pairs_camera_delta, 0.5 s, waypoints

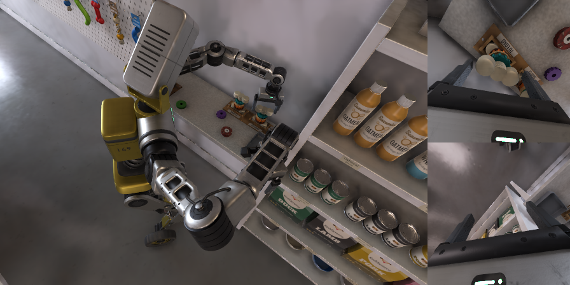R 160 106 763, -11 57 81, -25 -81 53, 110. L 254 -164 1147, -11 57 81, -99 -13 -4, 103. Base. Camera 925, 11 -57 -81

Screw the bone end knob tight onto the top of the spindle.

R: position x=+0 y=+0 z=+0 | L: position x=+0 y=+0 z=+1 rotation rx=+0.2 ry=-1.2 rz=-1.7 grip=-22 | base forward=+0 left=+0 turn_left=+0.0
